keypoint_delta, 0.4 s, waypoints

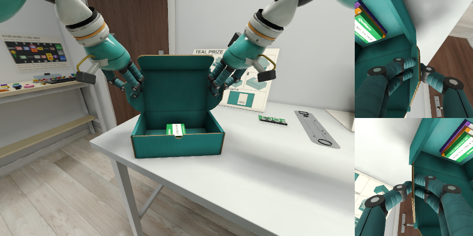R 115 96 369, -26 82 51, -87 3 -49, 0, tips 0 -8 145, 12 7 146, -12 6 147. L -125 98 356, 17 83 53, -94 -3 35, 0, tips 0 10 146, 12 -4 145, -12 -7 147. Base. Head -3 27. Camera 251, 0 45 89, 100 0 0

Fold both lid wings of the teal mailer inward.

R460508476547491519542490534t500515492i500492497m500490495 L542509483450491511453490526t500485493i500506497m500512495 B500500500
